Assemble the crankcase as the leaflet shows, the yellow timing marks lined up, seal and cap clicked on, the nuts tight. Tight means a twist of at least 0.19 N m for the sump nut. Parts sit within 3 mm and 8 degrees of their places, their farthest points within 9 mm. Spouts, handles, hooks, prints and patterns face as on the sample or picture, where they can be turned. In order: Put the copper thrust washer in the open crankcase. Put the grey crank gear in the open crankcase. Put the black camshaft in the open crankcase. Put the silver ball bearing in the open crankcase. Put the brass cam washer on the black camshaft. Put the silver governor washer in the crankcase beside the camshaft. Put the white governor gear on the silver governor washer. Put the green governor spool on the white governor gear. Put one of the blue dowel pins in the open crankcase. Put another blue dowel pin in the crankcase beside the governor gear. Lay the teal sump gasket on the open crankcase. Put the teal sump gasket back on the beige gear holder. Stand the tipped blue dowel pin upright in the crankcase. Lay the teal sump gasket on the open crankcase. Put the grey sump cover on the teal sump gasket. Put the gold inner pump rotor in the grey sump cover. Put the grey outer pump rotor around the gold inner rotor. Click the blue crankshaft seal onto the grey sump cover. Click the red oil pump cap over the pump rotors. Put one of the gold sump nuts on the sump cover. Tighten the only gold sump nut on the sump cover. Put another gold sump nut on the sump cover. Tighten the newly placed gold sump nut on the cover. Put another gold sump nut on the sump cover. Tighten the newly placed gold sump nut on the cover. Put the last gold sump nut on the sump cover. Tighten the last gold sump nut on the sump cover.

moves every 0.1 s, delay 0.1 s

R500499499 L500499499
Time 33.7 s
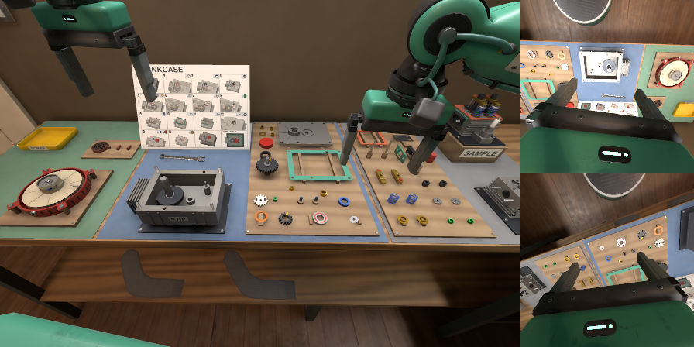C544 R556574333500600500402500518110e637531289 L441548349500600500401500517110e368510294 E510544

B501501503
B502504512
B504509525
B507514538
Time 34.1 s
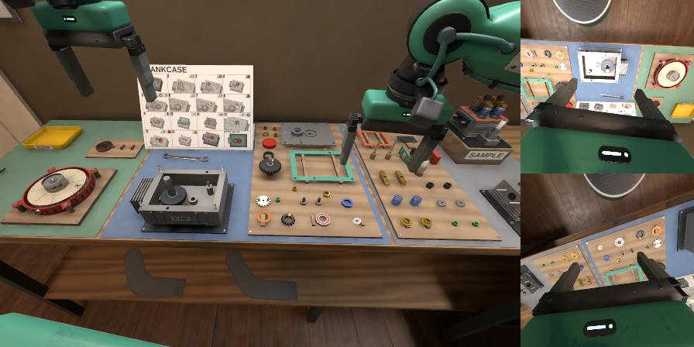C544 R556574334500600500402500518110e636531289 L441547349500600500401500517110e367510294 E510544

B509518549
B510521559
B511524568
B512527574
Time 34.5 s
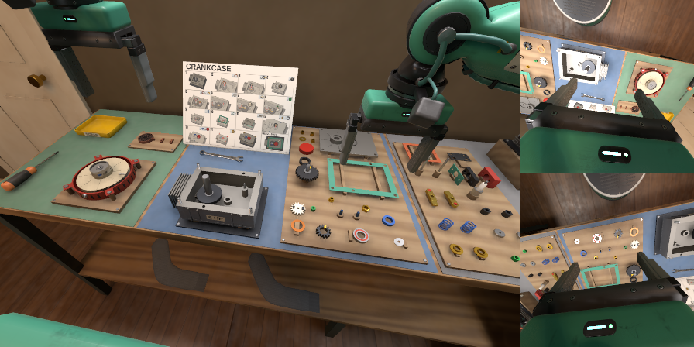C544 R556574333500600500402500518110e636531289 L441547349500600500401500517110e367510294 E510544

B512528578
B513529580
B513528579
R501499498 L501499498 B512528577
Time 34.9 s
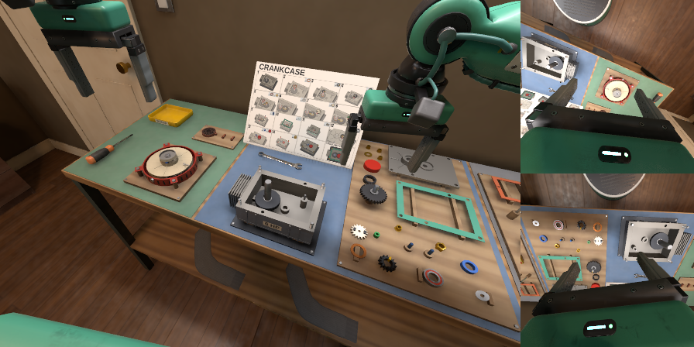C544 R556574333500600500402500518110e637531289 L441548349501600500401500517110e368510294 E510544

B511526573
B511524566
B510520556
B508517546
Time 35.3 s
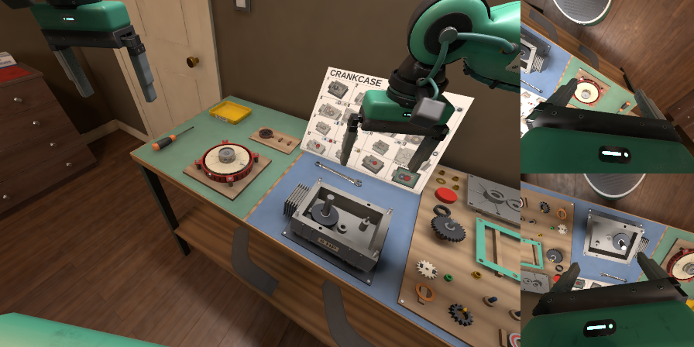C544 R556574333501600500402501518110e637531289 L441548349501600500401501517110e368510294 E510544

B506512535
B504507522
B502503510
hold
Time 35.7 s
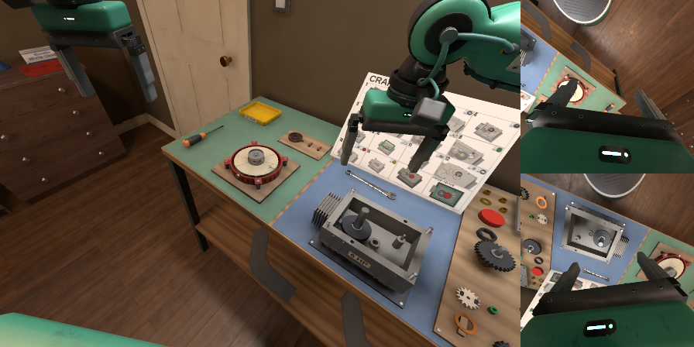C544 R557574333501600500402501518110e638531289 L441548349501600500401501517110e369510294 E510544

hold
hold
hold
L500499499
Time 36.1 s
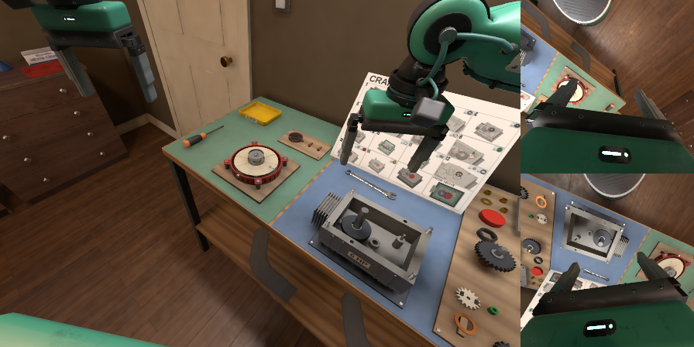C544 R556574333500600500402500518110e637531289 L441547349500600500401500517110e368510294 E510544

R501494499e500496501 L501494499e501494502
R501486499e500487501 L501485498e501486502
R501478498e500479501 L500478498e501479501
R500474498e499477501 L500474498e502476501
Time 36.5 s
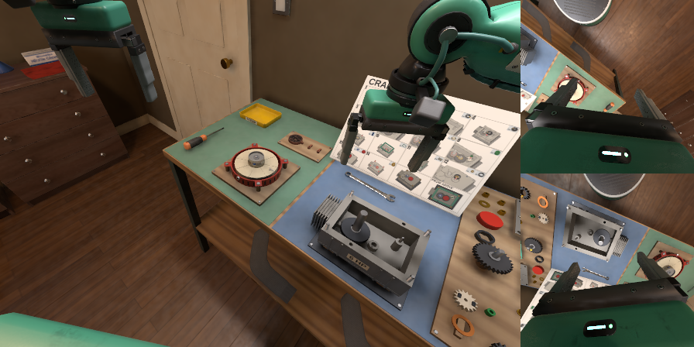C544 R556574333500600500402500518110e637533289 L441547349500600500401500517110e368511294 E510544

R500474498e499478501 L500474499e502477502
R500478499e499480501 L501478499e502478502
R500486499e500484501 L501486499e501483502
hold
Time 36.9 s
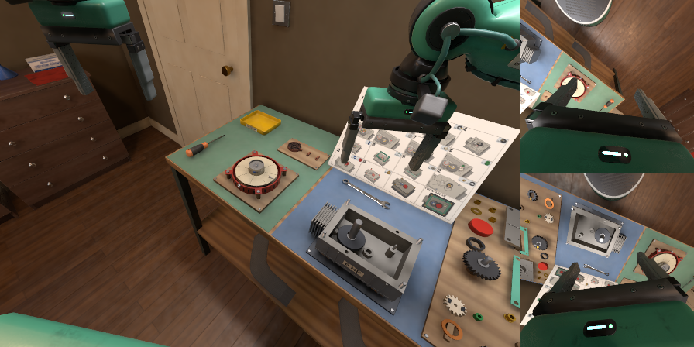C544 R556574333500600500402500518110e637531289 L441547349500600500401500517110e368510294 E510544

R501499499
L500499499
hold
hold
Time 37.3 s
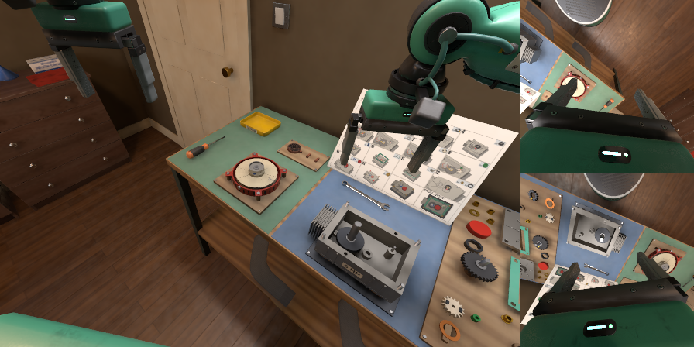C544 R556574333500600500402500518110e637531289 L441548349500600500401500517110e368510294 E510544

E495500
E476499
E446499
E411498
E382497
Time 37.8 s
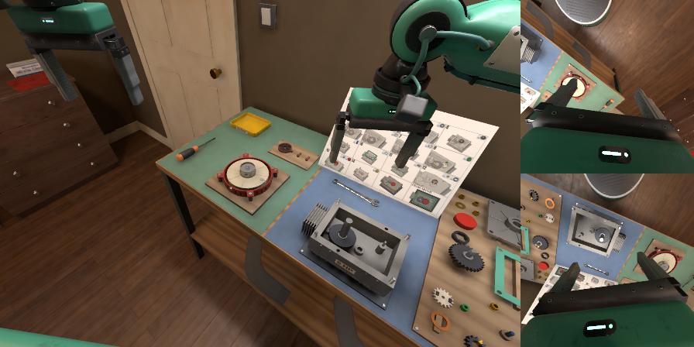C544 R544574339500600500400500506110e629531305 L428547341500600500400500505110e362510277 E503544

E363496
E358496
E367497
E390497
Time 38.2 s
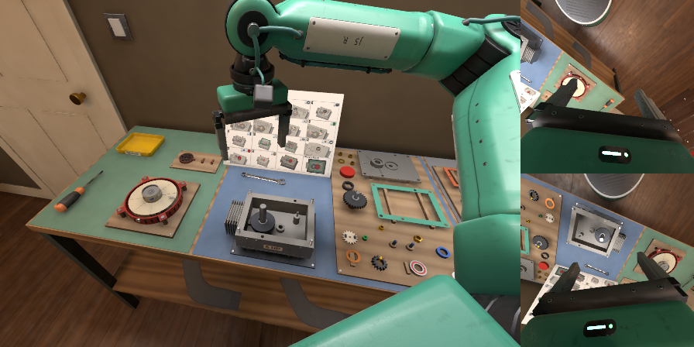C543 R482574346500600500412500452110e572532362 L382548286500600500413500451110e360510197 E471543

E424498
hold
hold
hold
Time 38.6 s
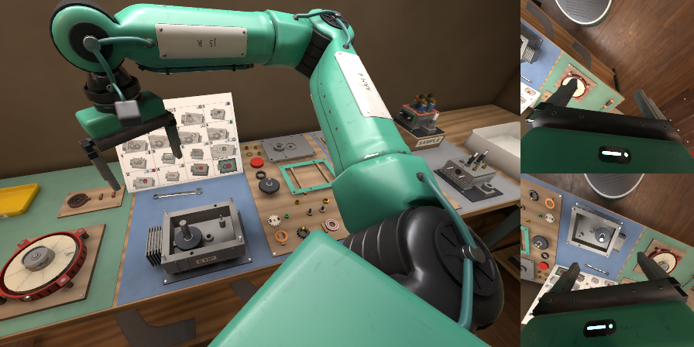C542 R448574334500600500431500427110e530532377 L372548246500600500432500426110e379510155 E453542

hold
hold
hold
hold
R502491499500500500460
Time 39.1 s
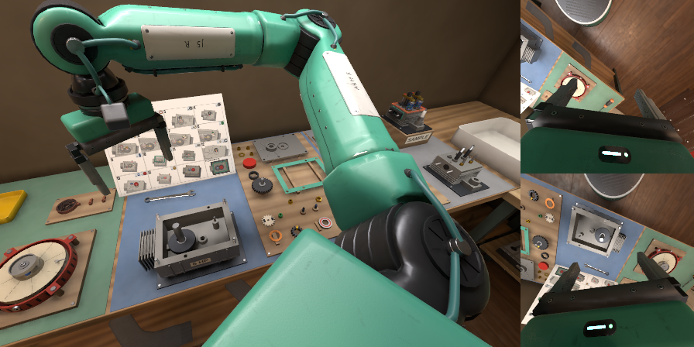C542 R446574333500600500433500426110e526532378 L372548244500600500434500425110e381510152 E451542

R502481500500500500460
R506472501500501500460
R510471501500502500461
R516480503500502500500
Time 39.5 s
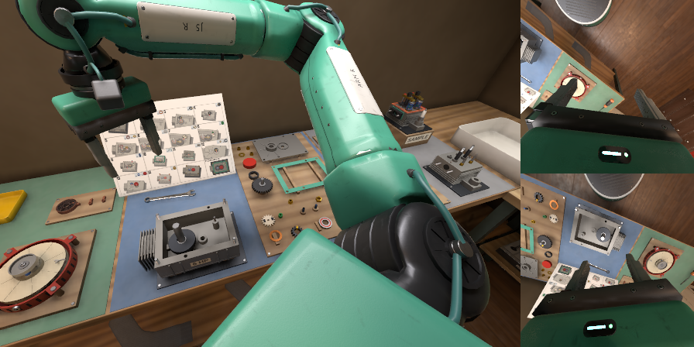C542 R448565334500600500432500427050e528528377 L372548244500600500434500425110e381510152 E451542

R521496504500503500500
R527515507500505500500e527509506
R531529508500506500500e533515507
R534539508500507500500e537522508
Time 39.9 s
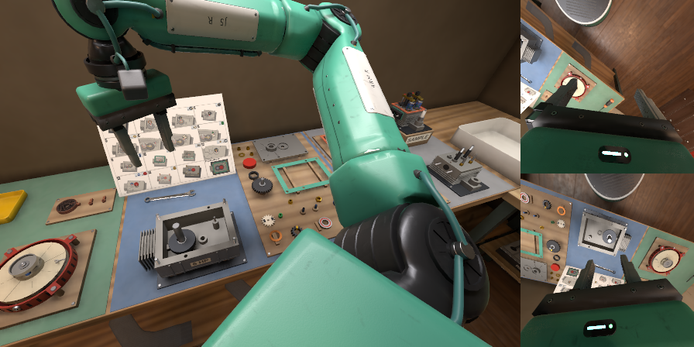C542 R458570336500600500427500431050e539531379 L372548244500600500434500425110e381510152 E451542

R534543508500508500500e536527507
R534544508500508500500e537525504
R533544508500508500500
R533544507500508500500
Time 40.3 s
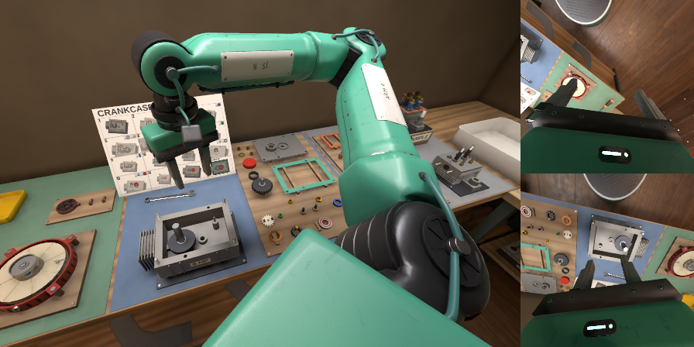C542 R470586339500600500421500439050e551539380 L372548244500600500434500425110e381510152 E451542

R533544507500508500500
R533544508500508500500
R533544508500508500500
R533544508500508500500
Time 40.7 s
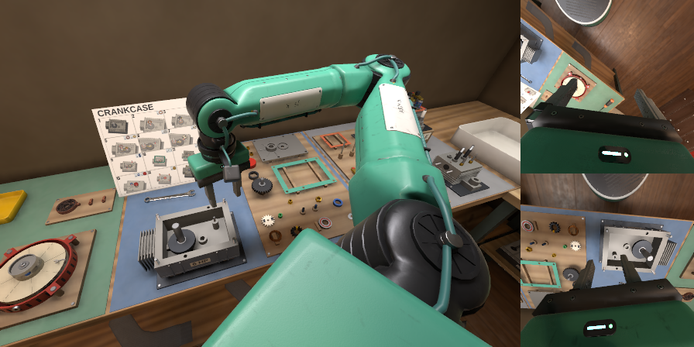C542 R486607343500600500414500450050e571553378 L372548244500600500434500425110e380510152 E451542

R533544507500508500500
R533543507500508500500
R532543508501508500500
R532544508501508500500
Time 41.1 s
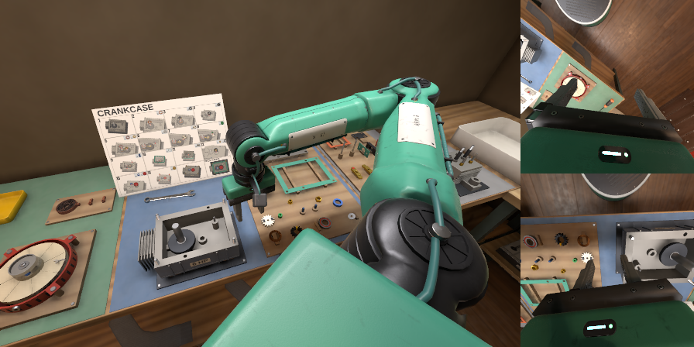C542 R499626346500600500408500460050e588562371 L372548244500600500434500425110e380510152 E451542

R532543507500507500500
R529538506500506500500
R524531505500506500500
R516520504
